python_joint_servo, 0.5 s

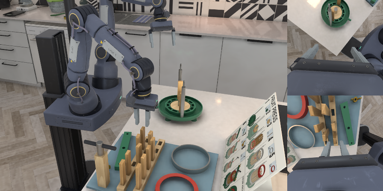R joints -27 20 -57 95 -2 65 70, 416 -386 159, 0 0 -100, -99 11 0, 30. L joints -12 -3 -5 102 -1 70 -55, 392 185 275, 19 -36 -91, -88 -48 1, 110. Torso joints 577. Base. Camera 643 -1271 789, -21 85 -49, 97 24 -1
right.servo_j([-0.479, 0.342, -0.995, 1.656, -0.028, 1.132, 1.224])
right.gripper.move(0.030)
left.servo_j([-0.217, -0.052, -0.084, 1.787, -0.009, 1.213, -0.969])
left.gripper.move(0.110)
torso.move(0.577)
base.move(0.000, 0.000, 0.000)

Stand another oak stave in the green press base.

right.servo_j([-0.427, 0.384, -0.972, 1.698, 0.008, 1.050, 1.194])
right.gripper.move(0.023)
